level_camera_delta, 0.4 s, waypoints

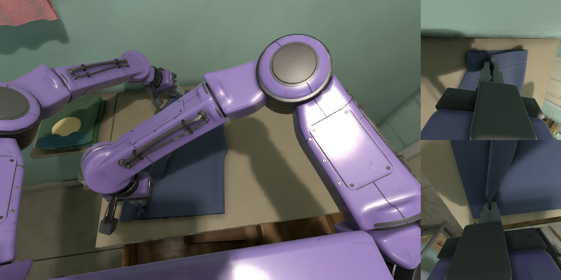R -186 541 152, -1 100 0, 100 1 9, 4. L -114 550 552, 51 80 33, 86 -50 -11, 8. Base. Head -8 58. Camera 1400, 0 85 53, 100 0 0

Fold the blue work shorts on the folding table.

R496508499500500502496 L501501501498489530496
